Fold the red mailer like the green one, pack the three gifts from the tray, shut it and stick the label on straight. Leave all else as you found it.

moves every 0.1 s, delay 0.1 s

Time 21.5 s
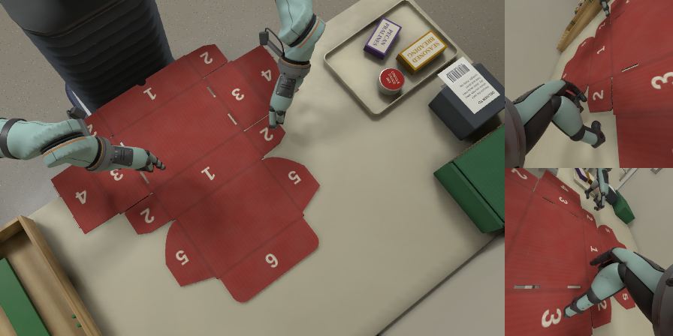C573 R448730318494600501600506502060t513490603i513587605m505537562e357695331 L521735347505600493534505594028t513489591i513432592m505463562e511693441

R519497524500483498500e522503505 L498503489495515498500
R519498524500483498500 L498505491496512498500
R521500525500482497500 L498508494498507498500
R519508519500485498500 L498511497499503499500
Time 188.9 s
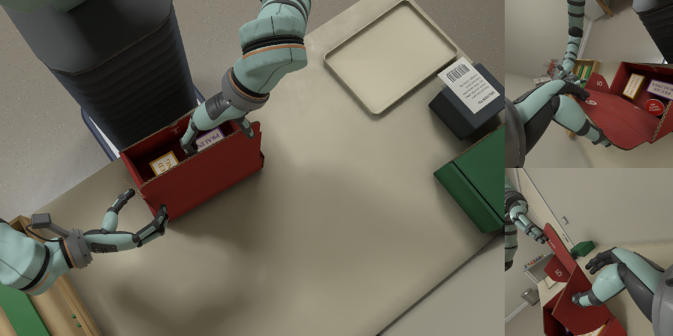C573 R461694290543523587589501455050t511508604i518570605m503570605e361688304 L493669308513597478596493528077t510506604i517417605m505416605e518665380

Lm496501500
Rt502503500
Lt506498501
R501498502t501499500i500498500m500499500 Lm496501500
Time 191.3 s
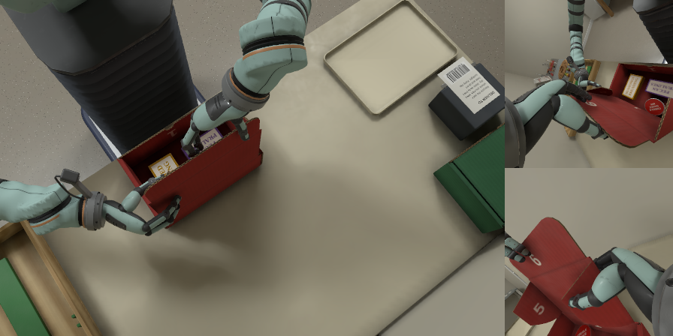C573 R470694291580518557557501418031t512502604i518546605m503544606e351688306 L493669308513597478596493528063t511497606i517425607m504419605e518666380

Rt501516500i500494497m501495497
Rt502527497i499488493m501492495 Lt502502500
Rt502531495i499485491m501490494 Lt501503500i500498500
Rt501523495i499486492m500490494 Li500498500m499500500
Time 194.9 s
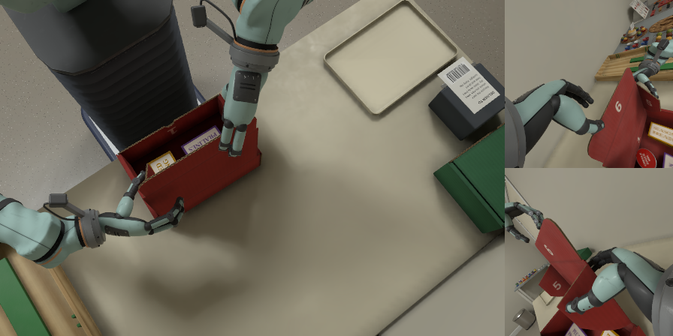C573 R466694294556517581582501443072t513492603i518577604m504576604e359694309 L495661309475596488497512599036t513484604i517436605m503435605e527668391

R492499497500490500500t499503501i500501501 L501499503501484507500
R490498495499490500500t498508503 L501499502502484507500
R487498493499492500500t499508503e511499498 L501499502502483507500
R484499491500494500500t500507502e509503501 L501498502502483507500
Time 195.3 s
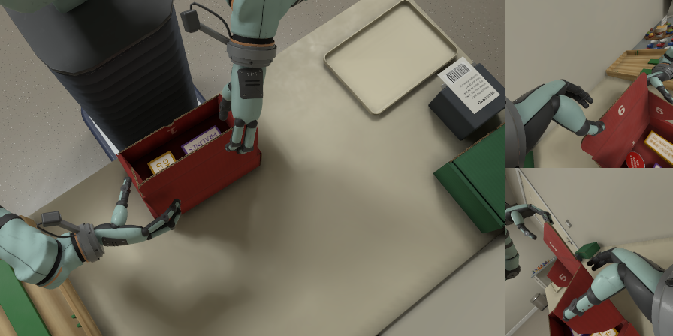C573 R462694292543517589590500456080t513488603i518581605m503581605e363692306 L496661309468593484472507596040t513487604i517435605m504435605e529667393

R481499488t500506501e504504502 L501498503502484507500
R479501487499499501500t500505500e501506504 L501499503501485506500
R484511492492502501500 L500499502501491504500
R491523497485504500500t500502500
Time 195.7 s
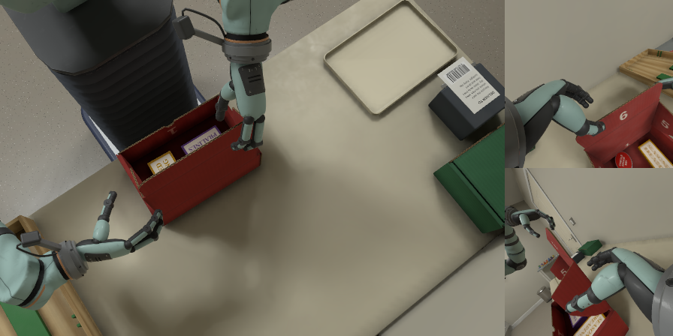C573 R454694287538518591592500461072t513496605i518581605m503581605e364694308 L496661310464590478448500586040t513487604i517435605m504435605e530665393

R494528499482505500500
R496529500482505501500
R497531500483504501500
R498533501486503500500
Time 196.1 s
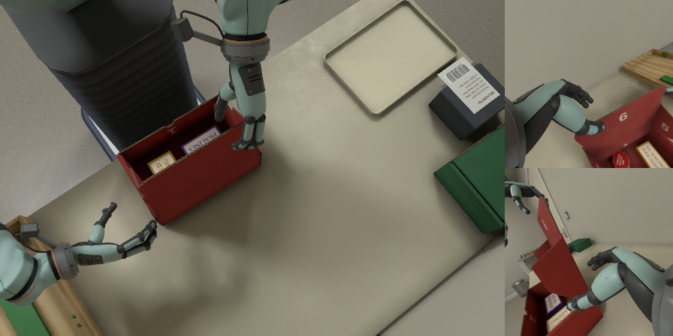C573 R451707285544539581589491456070t513498605i518581605m503581605e360698312 L496661310463590477446499584040t513487604i517435605m504435605e530664393

R501536503492502500500
R505536505
R511526509
R516513514499501500500
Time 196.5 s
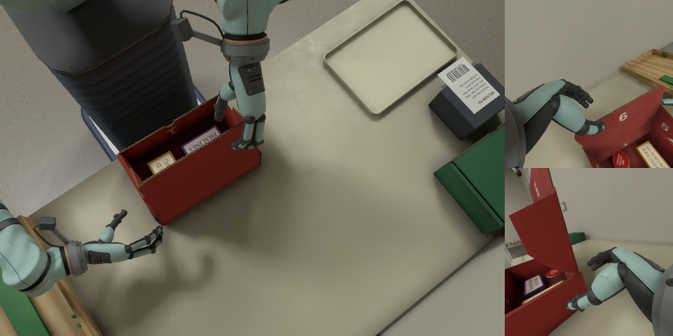C573 R451724285546549574588485455070t513498605i518581605m503581605e362704317 L496661310463590477446499584040t513487604i517435605m504435605e530664393

R513505516
R507500516
R502498510
hold
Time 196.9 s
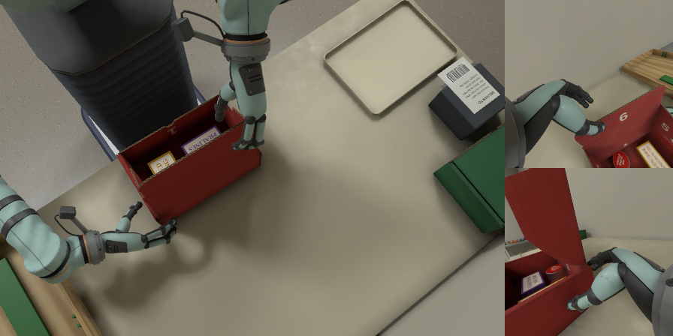C573 R457728291547550573588485454070t513498605i518581605m503581605e364707321 L496661310463590477447499584040t513487604i517435605m504435605e530664393

R500499501
hold
R500498501
hold
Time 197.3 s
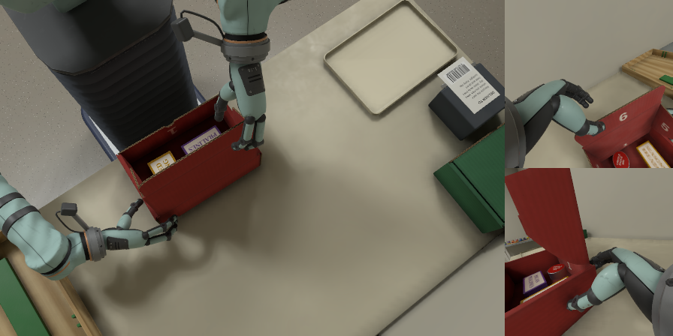C573 R457728292547550573588485454070t513498605i518581605m503581605e364707321 L496661309463590477446499584040t513487604i517435605m504435605e530664393

R498498502 L499503503t500495500i500505500m500505500
R496498504 L497512504501500501500
R496498504500499500500 L496518504502499501500t500495500m500505500e497515503
L496519504502500501500t500496500i500504500m500505500
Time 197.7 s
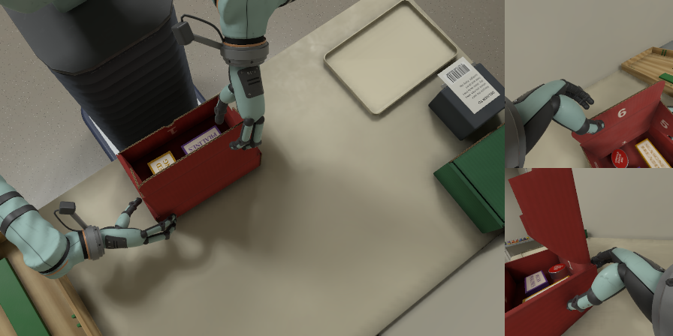C573 R456728293547550573588485454070t513498605i518581605m503581605e363708321 L496665310462590478446498584032t513483604i517439605m504439605e530666394

L497514504t500496500i500504500m500505500
L499506503t500496500i500504500m500505500
Lt500496500i500504500m500505500
Lt500496500i500504500m500505500
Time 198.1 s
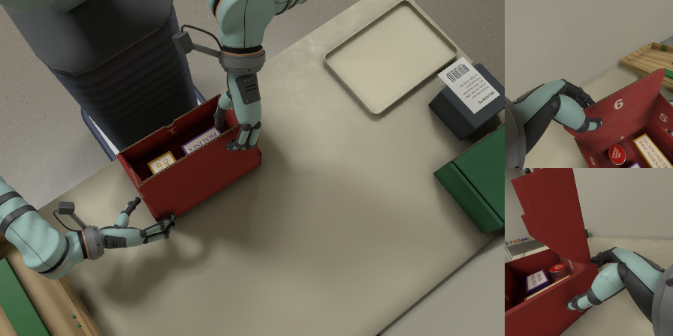C573 R456728293546550573588485455070t513498605i518581605m503581605e363708321 L495670311461590480446496584023t513479605i517443605m504445605e529671395

Lt500496500i500504500m500505500
Lt500496500i500504500m500505500
Lt500495500i500504500m500505500
Lt499495500i500504500m500505500
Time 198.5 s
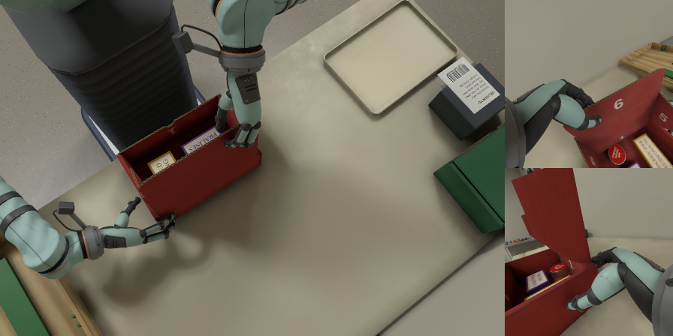C573 R456728293546550573588485455070t513498605i518581605m503581605e363708321 L495670311461590480446496584013t513474605i517448605m504450605e529671395

Lt499495500i500504500m500505500
Lt500495500i500504500m500505500
L499498502497500498500t500495500i500505500m500504500
L498499503490500494500i500505500m500501500
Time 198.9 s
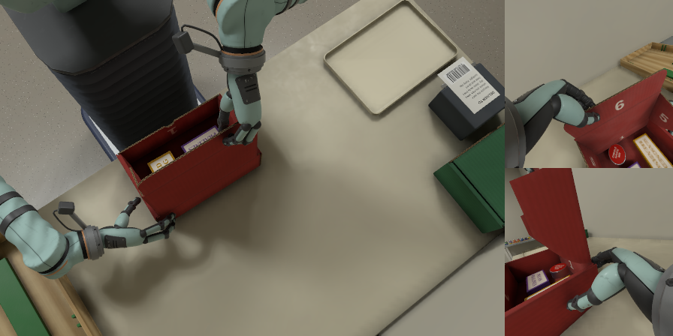C573 R456728293546550573588485455070t513498605i518581605m503581605e363708321 L495670311462590479446497584003t513469605i517452605m504456606e529671395

L498499504485499491500t500500499i500505500
L498500505484500490500t501493498i500503499m500504498
L496501506485500489500t502483493i499508495m500507496
L494502509485500489500t503474488i499514492m501510495
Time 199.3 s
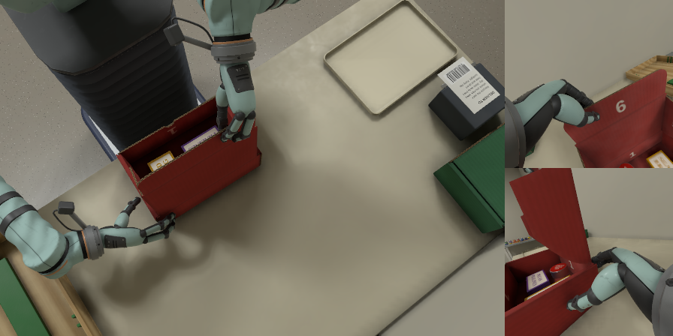C573 R456728293546550573588485455070t513498605i518581605m503581605e363708321 L494670312474588460447522582000t513468605i518455606m503456606e528678400

L493503511484500489500t503474487i499516492m501510495
L493505511484500490500
L493507511484500490500t502477488i499517491m499511494
L493509511485500490500t501478489i499518491
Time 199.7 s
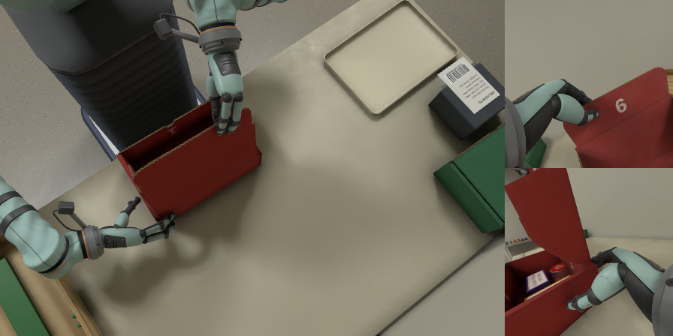C573 R456728293546550573588485455070t513498605i518581605m503581605e363708321 L492671316487578439453549573000t514464603i517454605m504456606e527688407

L493512510485500490500
L494514508485500489500
L496517506485500489500t501478489i498518492m502510495
L497520505485500490500
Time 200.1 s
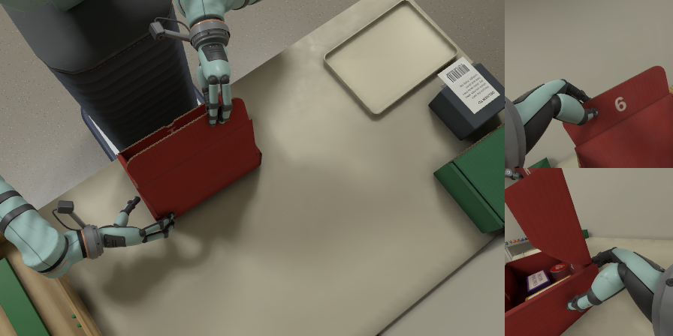C573 R455728293546550573588485455070t513498605i518581605m503581605e363707321 L489673320498562422463572558000t515462602i518452606m502455606e524697417

L497521504485500490500e488518526
L498522502485500490500e486517523
Ri500498500 L499522500486500490500e483518521
L499520500486500490500e480518517
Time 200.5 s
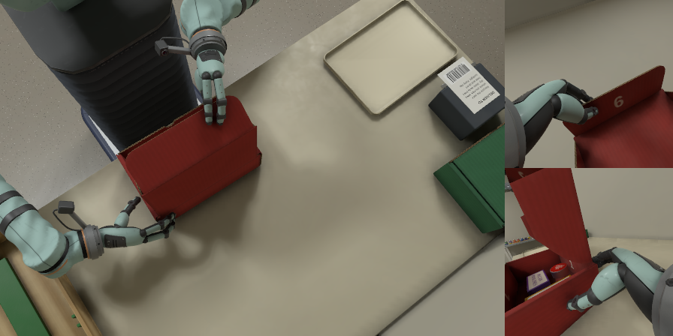C573 R456728293546550573588485455071t513498605i518582605m503581605e363707321 L488679322506541409475589538000t515461603i520451606m502451608e519705429

Ri500499500 L499518501485500490500e480516514
L499518500485500490500t502478488i497517492m503515492e483513509
L499515499489500492500e490507503
Le496503501
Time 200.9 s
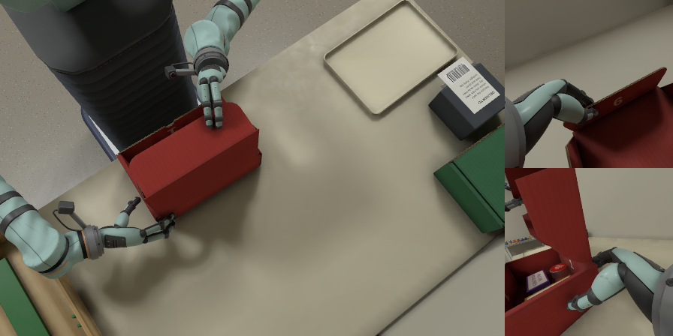C573 R456728293546550573588485455070t513498605i518581605m503581605e363707321 L488685322511517402489598516000t514463603i517453606m506451608e511712435

hold
Ri501499501
hold
Lt505476487i501515493m497515493
hold
Ri500499500 Lt505475486i500514494
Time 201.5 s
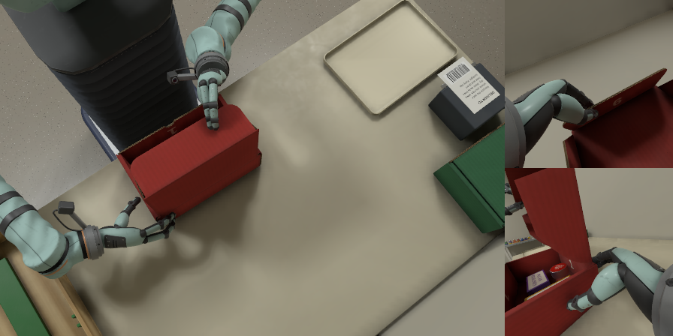C573 R456728293546550573588485455070t513498605i518581606m503581605e363707321 L488686322511515402491599514000t514464604i517454605m508452607e510712435

Li496512494m496516491
hold
R499499500
Lt507475486i499514494m501514494
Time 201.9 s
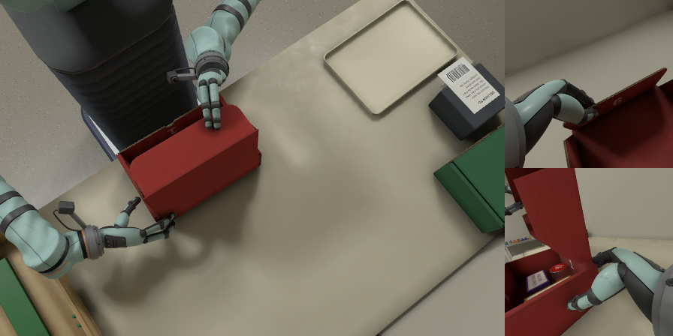C573 R456728293546550573588485455070t513498605i518581606m503581605e363707321 L488686322511515402491599514000t513463603i517453605m503451608e510712435

R501499501
hold
R500496499t500503500i500498500m500497500
R496481493500501501500t500508500i500493500m500491500
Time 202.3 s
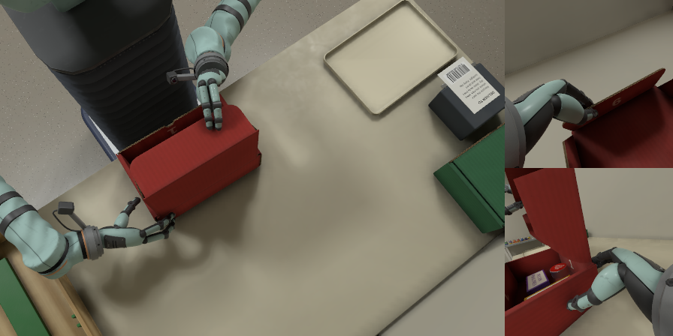C573 R455728293546550573588485455070t513498605i518581606m503581605e363707321 L487686322511515402492599514000t513463603i516453605m502451608e511712435

R493465487500501504500t500502500i500499500m500499500
R494455486500503510500t500511500i500494500m500496500
R497450486500505516500t500503500i500498500m500496500
R500447487500506521500t500504500i500497500
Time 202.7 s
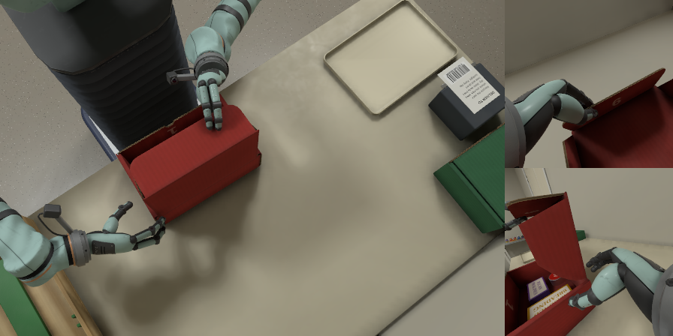C573 R453715288544553572588492452061t513503605i518577606m503577605e359700314 L487686322511515402492599514000t513463603i516453605m502450608e511712435

R502446488500507523500t500501500i500497500m500496500e501447465
R504447490501508523500t500505500m500499500e509445469 L502502501t508475485m502514494
R507451494501508523500t501516498i499490499m500496499e517445473
R518464507500507523500t500500499i500498500m500499500
